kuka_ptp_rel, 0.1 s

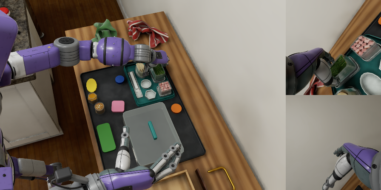R joints 68 68 -6 139 -128 67 -53, 461 -208 1378, 65 75 -13, 76 -64 7, 96, tips 15 -12 123, 21 106 124, 4 106 125, -13 107 122. L joints 87 28 -67 49 33 -58 22, 704 309 926, 0 38 -93, -100 0 0, 47, tips 15 -16 124, 24 -78 125, 6 -78 125, -10 -43 55. Torso joints 478. Base. Camera 361 -394 1897, 20 49 -85, 95 -32 4

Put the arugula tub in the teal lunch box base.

L: PTP_REL {A1 -0.25, A2 -0.25, A3 -0.02, A4 -0.50, A5 -0.18, A6 0.46, A7 0.08}
L: GRIP(32.0)
